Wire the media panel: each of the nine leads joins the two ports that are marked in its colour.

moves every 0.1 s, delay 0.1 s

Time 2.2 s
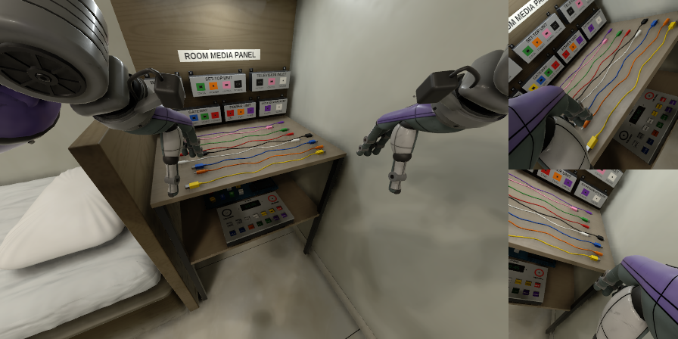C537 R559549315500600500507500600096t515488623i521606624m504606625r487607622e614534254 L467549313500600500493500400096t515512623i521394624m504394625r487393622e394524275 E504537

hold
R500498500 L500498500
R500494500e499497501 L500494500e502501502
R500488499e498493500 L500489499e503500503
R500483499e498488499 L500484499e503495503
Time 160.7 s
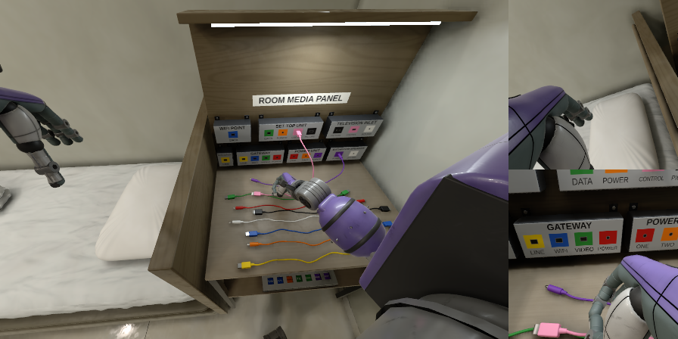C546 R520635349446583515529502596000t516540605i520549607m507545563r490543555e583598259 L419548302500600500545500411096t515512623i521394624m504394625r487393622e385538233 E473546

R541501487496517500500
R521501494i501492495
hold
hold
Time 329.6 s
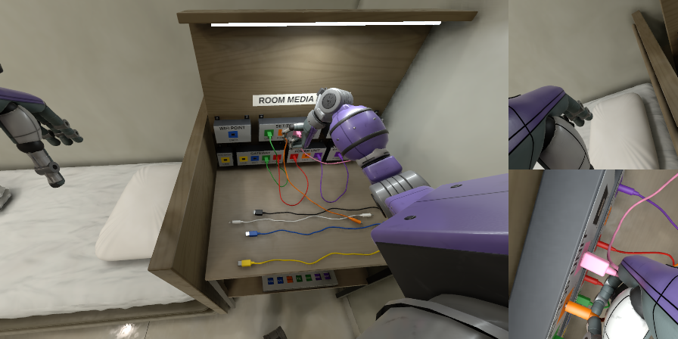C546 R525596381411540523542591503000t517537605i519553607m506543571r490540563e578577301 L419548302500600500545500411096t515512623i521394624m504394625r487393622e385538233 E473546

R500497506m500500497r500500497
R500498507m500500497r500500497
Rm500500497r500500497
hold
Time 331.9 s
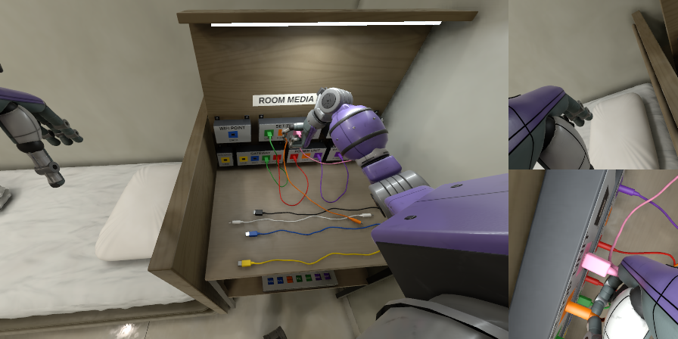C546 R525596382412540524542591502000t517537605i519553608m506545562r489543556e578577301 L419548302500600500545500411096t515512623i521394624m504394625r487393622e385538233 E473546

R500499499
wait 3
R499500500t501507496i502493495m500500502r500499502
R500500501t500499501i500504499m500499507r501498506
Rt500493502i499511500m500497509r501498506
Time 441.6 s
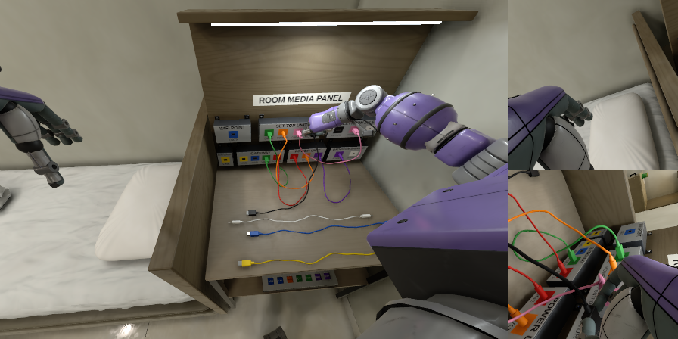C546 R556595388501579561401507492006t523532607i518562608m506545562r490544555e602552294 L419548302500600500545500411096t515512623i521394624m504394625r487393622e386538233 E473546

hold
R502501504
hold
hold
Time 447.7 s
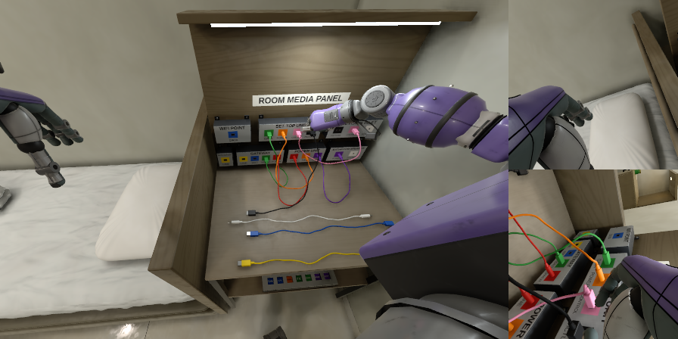C546 R551586381500576565400501500018t517524607i517570608m506544574r490540565e609536289 L419548302500600500545500411096t515512623i521394624m504394625r487393622e385538233 E473546

R453491485489512512500
R456496487489512511500
R460500486489512511500
R463503485490512511500
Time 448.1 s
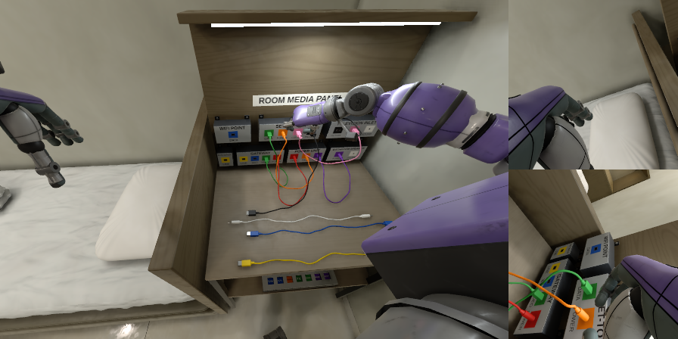C546 R535584375498584555402488515018t517524607i517570608m506544574r490540566e607543291 L419548302500600500545500411096t515512623i521394624m504394625r487393622e385538233 E473546

R468507484490513511500
R471509483489513512500
R474511483489512511500
R476513483489512511500
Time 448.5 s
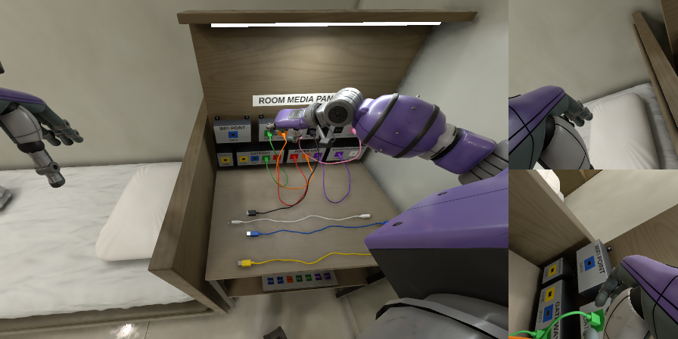C546 R521586368493590543409477534018t517524607i517570608m506544574r490540566e603552293 L419548302500600500545500411096t515512623i521394624m504394625r487393622e385538233 E473546

R477514482489513511500
R479514482489513510500
R480515481489513510500
R481516481489513510500
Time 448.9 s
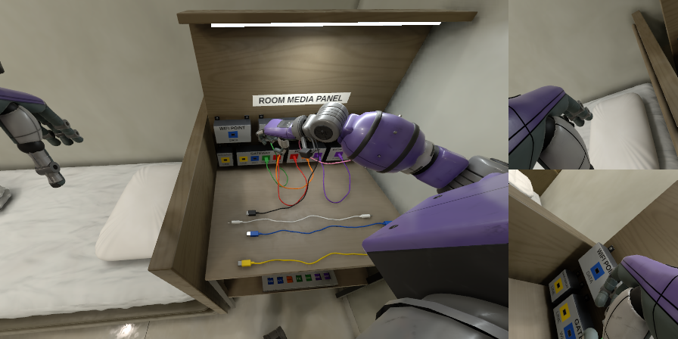C546 R511592360486594530421471553018t517524607i517570608m506544574r490540566e600561293 L419548302500600500545500411096t515512623i521394624m504394625r487393622e385538233 E473546

R483517481489513510500
R483518480489514510500
R484519480489514510500
R484520479490513509500
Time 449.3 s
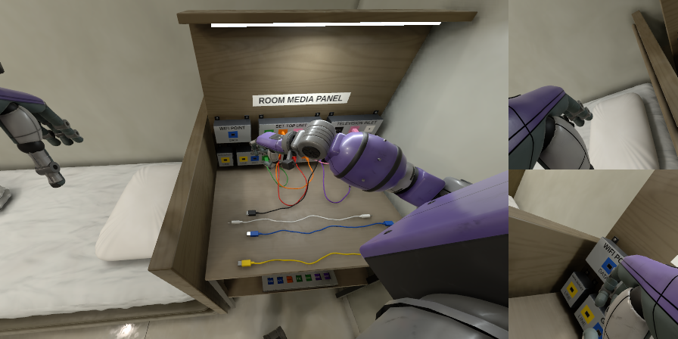C546 R504598352477595519437471572018t517524607i517570608m506544574r490540566e595572290 L419548302500600500545500411096t515512623i521394624m504394625r487393622e385538233 E473546

R486522479490513509500
R487524477490514509500
R489527477490514509500
R491530476490514509500
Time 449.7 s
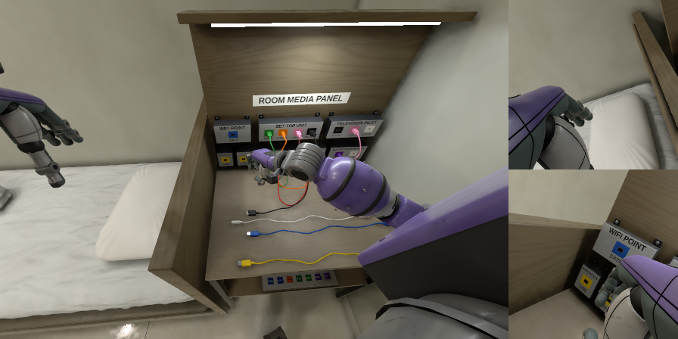C546 R497607343467594510456475586018t517524607i517570608m506544574r490540566e589584282 L419548302500600500545500411096t515512623i521394624m504394625r487393622e385538233 E473546

R496534476490514509500
R503539476490514509500
R512543479490514508500
R518543483491513508500
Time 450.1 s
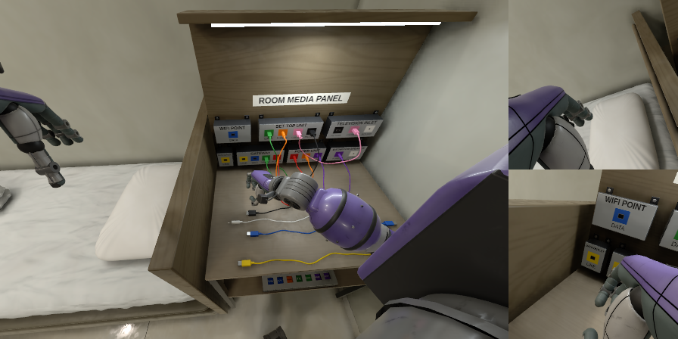C546 R495621333457590505477484596018t517524607i517570608m506544574r490540566e585595267 L419548302500600500545500411096t515512623i521394624m504394625r487393622e385538233 E473546

R520539489493511507500
R518534493494509506500
R513526497496506503500
R508519499
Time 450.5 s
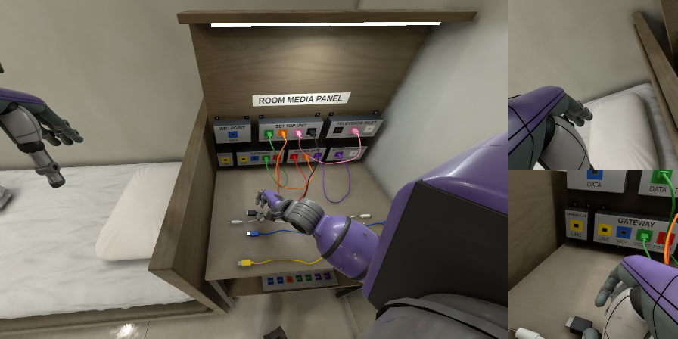C546 R503638327447585502495494600018t517524607i517570608m506544574r490540566e585598250 L419548302500600500545500411096t515512623i521394624m504394625r487393622e385538233 E473546

R503511499500501500500
hold
R500500500
hold
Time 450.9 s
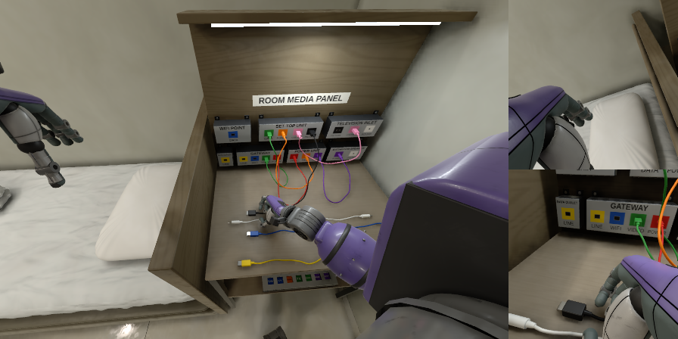C546 R504642327447585503497495600018t517524607i517570608m506544574r490540566e585598249 L419548302500600500545500411096t515512623i521394624m504394625r487393622e385538233 E473546

hold
hold
R492499505
R485500510500499501500
R484505509
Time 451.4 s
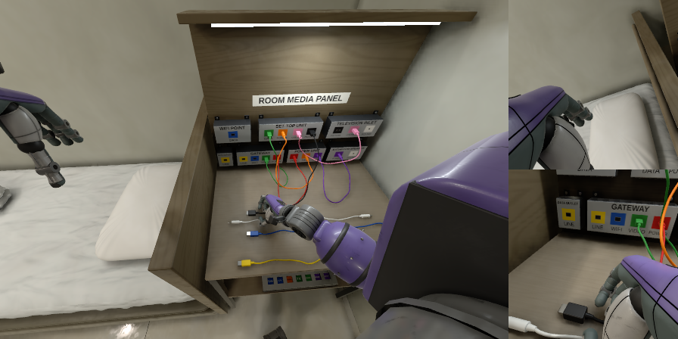C546 R501642329447585503496495600018t517524607i517570608m506544574r490540566e583599251 L419548302500600500545500411096t515512623i521394624m504394625r487393622e385538233 E473546

R490510503
R495510499
R499508499
R500505500
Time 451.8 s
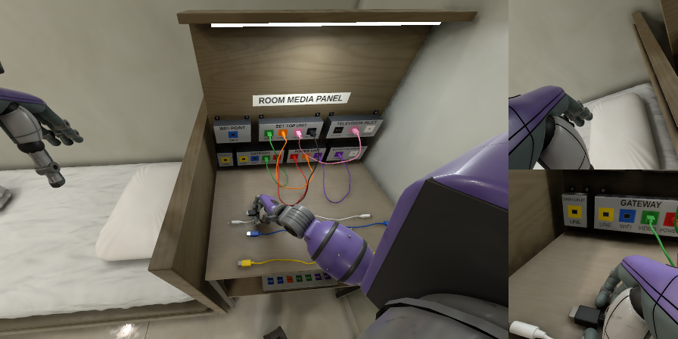C546 R498645330446584502496495600018t517524607i517570608m506544574r490540566e580601252 L419548302500600500545500411096t515512623i521394624m504394625r487393622e385538233 E473546

hold
Rt499500500
hold
Rt499503500i500497499
Rt500504501i501494500
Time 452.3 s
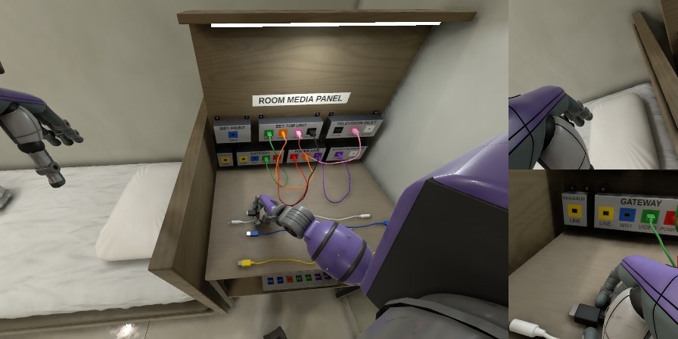C546 R498645330446584502496495600018t518524606i517570608m506544574r490540566e580601252 L419548302500600500545500411096t515512623i521394624m504394625r487393622e385538233 E473546

hold
Rt500504501i501495500
Rt499498500i501494499
hold
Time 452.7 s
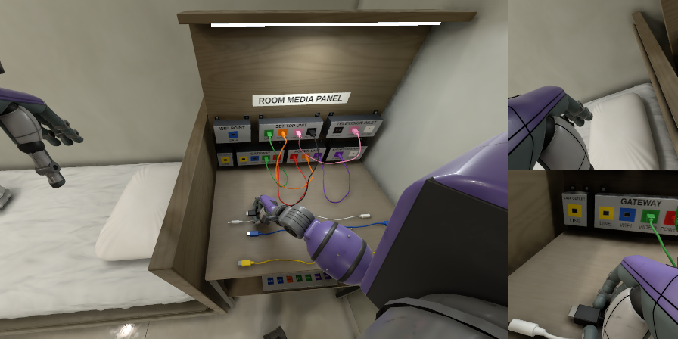C546 R498645330446584502496495600012t518527606i518563608m506544574r490540566e580601252 L419548302500600500545500411096t515512623i521394624m504394625r487393622e385538233 E473546

Ri500495500
Ri500496501
R501502500i501495500
Rt499502500i501497498
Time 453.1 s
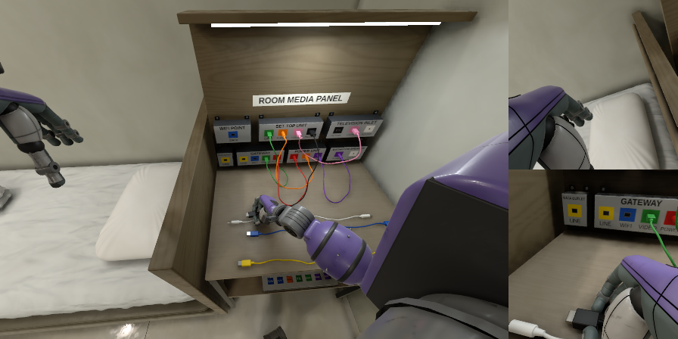C546 R498646330446584502496495600011t518525605i518558608m506544574r490540566e580601252 L419548302500600500545500411096t515512623i521394624m504394625r487393622e385538233 E473546

Rt499509498i501492495m500500498r500500498
Rt500515496i502488492m500500497r500500497
Rt500516495i503485491m500500497
Rt500516493i504483490m500500497r500500497
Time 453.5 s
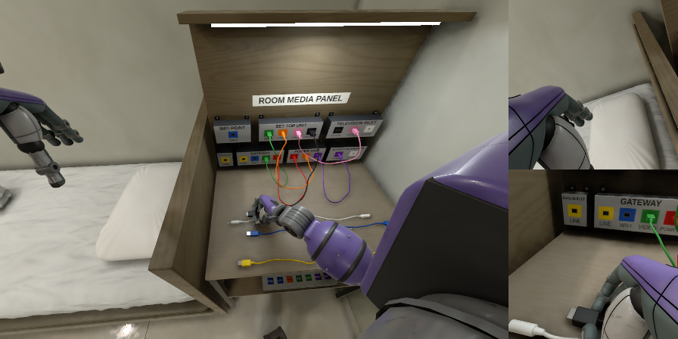C546 R498645330446584502496495600008t520529607i519559609m507544571r490540563e580601252 L419548302500600500545500411096t515512623i521394624m504394625r487393622e385538233 E473546

Ri503482489m500500497r500500497
Rt500516492i504481489m500500497
Rt499516491m500500497r500500497
hold
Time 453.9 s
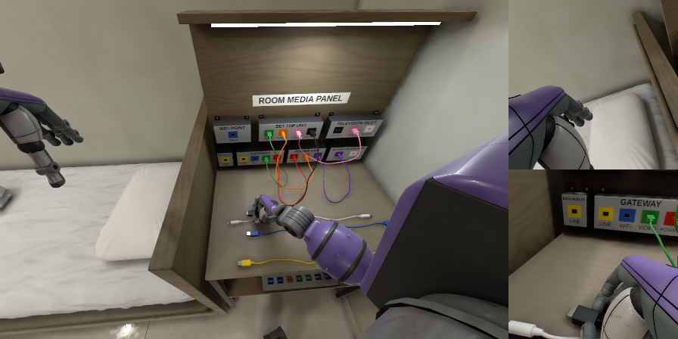C546 R498645330446584502496494600008t520529608i518559609m507544568r490540560e580601252 L419548302500600500545500411096t515512623i521394624m504394625r487393622e385538233 E473546

Ri504480488m500500497r500501497
hold
R503497499t500525484i506474480m500500497
R507488498t501529480i507470476m500501498r500501499e511494502
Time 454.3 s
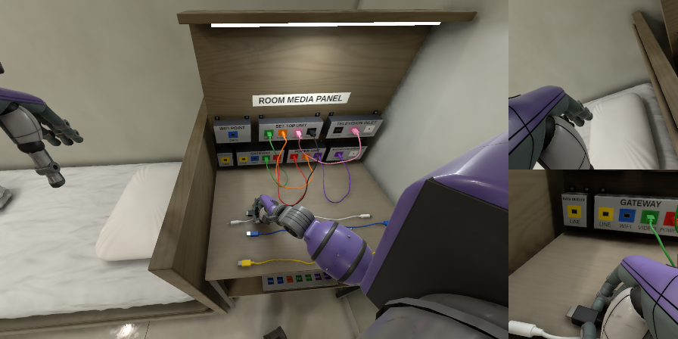C546 R499645330446584502496495600007t520529608i518559610m507544565r490541557e580601252 L419548302500600500545500411096t515512623i521394624m504394625r487393622e385538233 E473546

R521482496499502500500t501530479i507469474
R537483492499506501500r500501499
R550487490499509502500r500501499
R555492491499511502500
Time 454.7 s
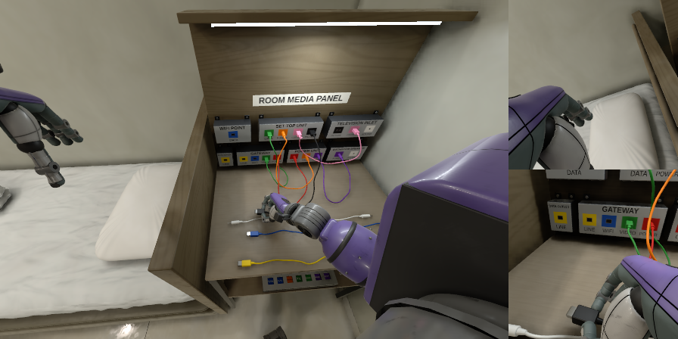C546 R509639328446584504501496600007t520531608i518560610m507545563r490542556e587597249 L419548302500600500545500411096t515512623i521394624m504394625r487393622e385538232 E473546

R558494493498514503500
R558495496497516503500
R557493500497518502500
R555491503497519502500
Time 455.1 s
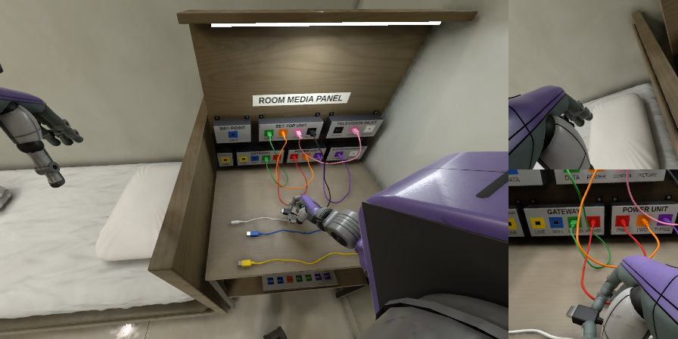C546 R533636326444582513521499598007t520531608i518560610m507545563r490543556e597588236 L419548302500600500545500411096t515512623i521394624m504394625r487393622e385538233 E473546

R551488507497520501500e505490482
R548485511497520501500e502495489
R543482515497520500500e497502495
R539481517497521500500e493507500
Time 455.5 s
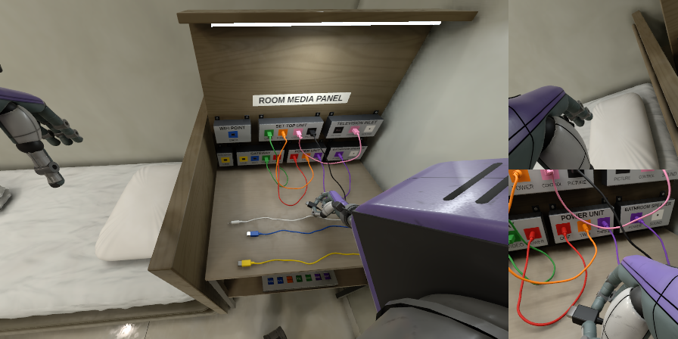C546 R554630329448582524547504588007t520531608i518560610m507545563r490543556e600583228 L419548302500600500545500411096t515512623i521394624m504394625r487393622e385538233 E473546

R535479520498521498500e492510508
R532480522498521498500e493512515
R529479524499520497500
R527476528500520497500
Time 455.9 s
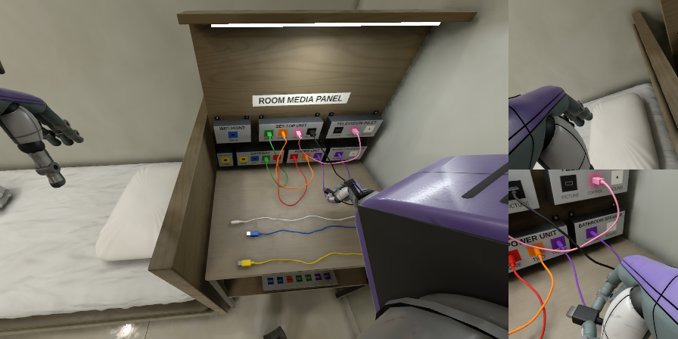C546 R570621339460584537573505568007t520531608i518560610m507545563r490543556e597588233 L419548302500600500545500411096t515512623i521394624m504394625r487393622e385538233 E473546

R524475532500520496500
R521474536500520496500
R518473541500520496500e494504557
R515472545501519496500e494498563
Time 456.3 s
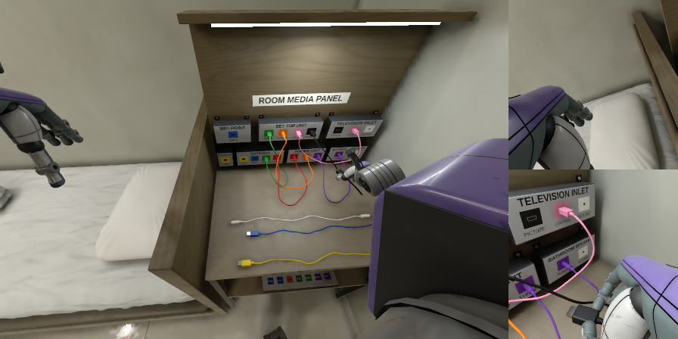C546 R579612352473585545588502548007t520531608i518560610m507545563r490543556e594592246 L419548302500600500545500411096t515512623i521394624m504394625r487393622e385538233 E473546

R512471548501518495500
R509474549501516496500
R506476547501514497500
R503482542501512497500
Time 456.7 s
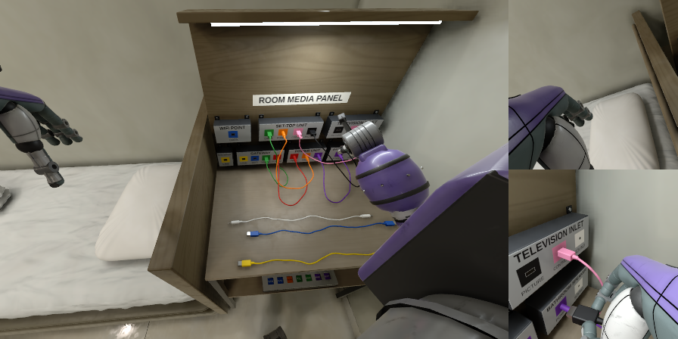C546 R584601371490585551597497525007t520531608i518560610m507545563r490543556e590589271 L419548302500600500545500411096t515512623i521394624m504394625r487393622e385538233 E473546

R501488533501508498500
R499494525
R499498515501501500500
R499499507
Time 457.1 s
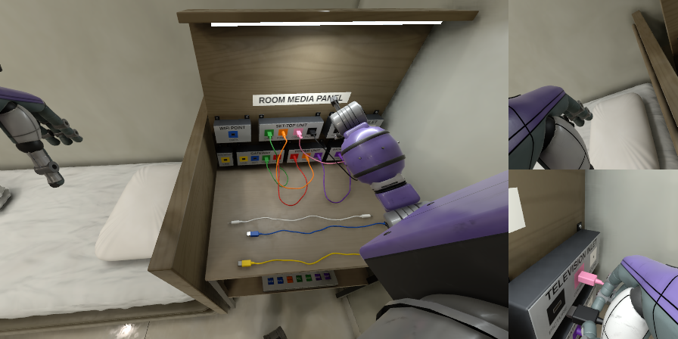C546 R585596384497585552599495515007t520531608i518560610m507545563r490543556e583585288 L419548302500600500545500411096t515512623i521394624m504394625r487393622e385538233 E473546

hold
hold
hold
hold
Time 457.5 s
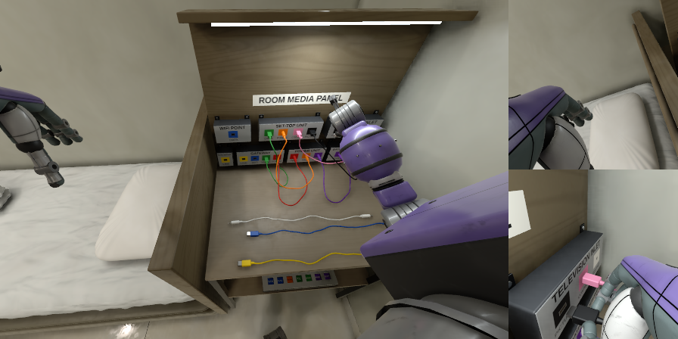C546 R585596385497585553599495515007t520531608i518560610m507545563r490543556e583585288 L419548302500600500545500411096t515512623i521394624m504394625r487393622e385538233 E473546

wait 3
R499500501501500500500
R499500502
R499500503501501500500
R499499504
hold
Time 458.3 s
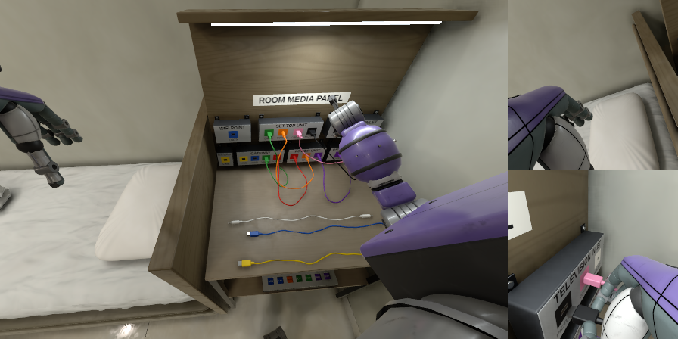C546 R584596386497584554599494514007t520531608i518560610m507545563r490543556e582585289 L419548302500600500545500411096t515512623i521394624m504394625r487393622e385538233 E473546

hold
hold
R500500500
R500500501501500499500
R500500502
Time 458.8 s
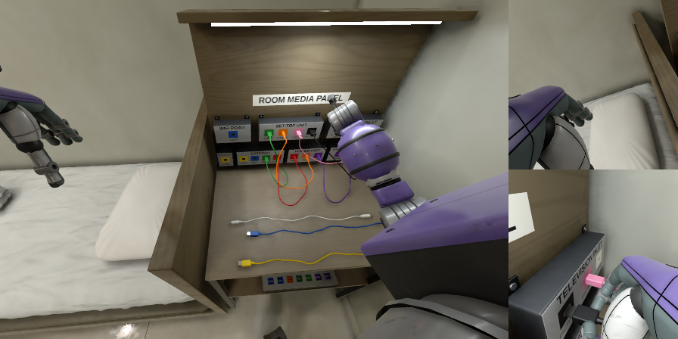C546 R584596386497584554599494514007t520531608i518560610m507545563r490543556e582585289 L419548302500600500545500411096t515512623i521394624m504394625r487393622e385538233 E473546

R500500503
R500500504
R500500504
hold
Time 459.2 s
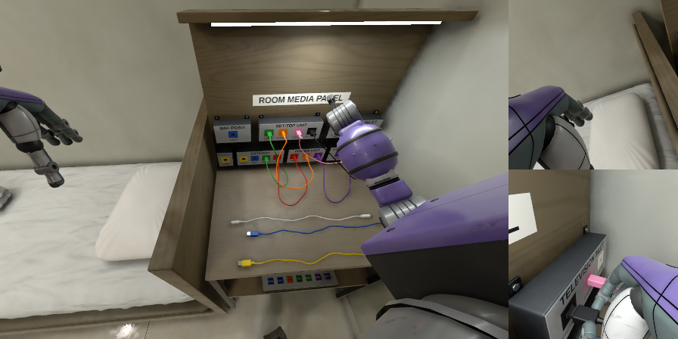C546 R584596387498584554599493514007t520531608i518561610m507545563r490543556e581585290 L419548302500600500545500411096t515512623i521394624m504394625r487393622e385538233 E473546

hold
hold
hold
hold
hold
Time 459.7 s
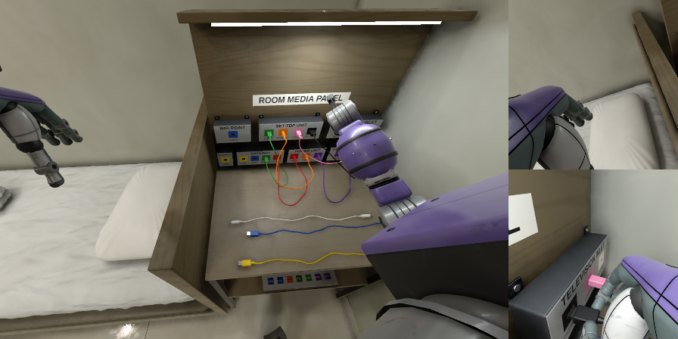C546 R584596388498584555599493514007t519532608i518561610m507545563r490543556e581585290 L419548302500600500545500411096t515512623i521394624m504394625r487393622e385538233 E473546

hold
R498500503500500502500
R498500504499500504500e500497503
R499500504500500499500t503527480i508467472e501496503
R501500504501500492500
R499501504501500492500
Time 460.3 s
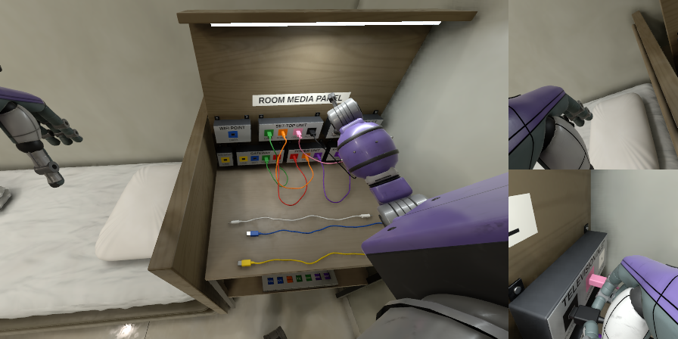C546 R584596388497584554599495514006t518532608i518561610m507545563r490543556e581584291 L419548302500600500545500411096t515512623i521394624m504394625r487393622e385538233 E473546

R497501504500500497500
R499501504499500505500
R501501504499500510500
R501500503500500505500
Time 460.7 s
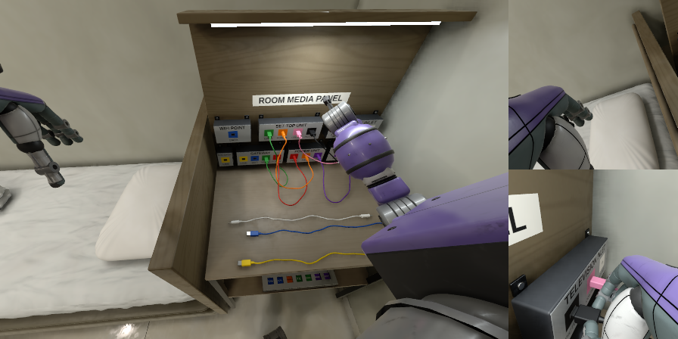C546 R584596389500584554599491514006t519532607i518562610m507545563r490543556e581584291 L419548302500600500545500411096t515512623i521394624m504394625r487393622e385538233 E473546

R499500503500500499500
R499501503500500497500
hold
hold
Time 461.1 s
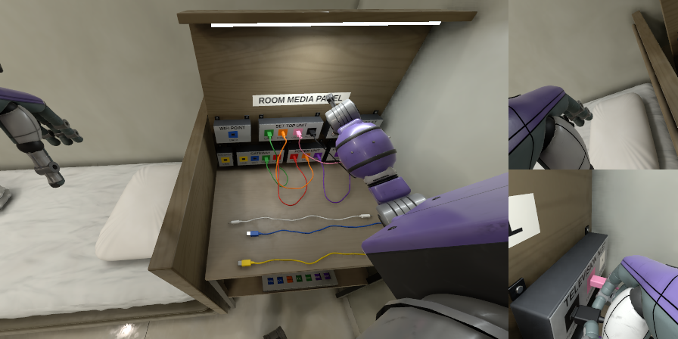C546 R584596389498584554599494513006t518532607i518562610m507545563r490543556e581584291 L419548302500600500545500411096t515512623i521394624m504394625r487393622e385538233 E473546

hold
R499500503
hold
hold
hold
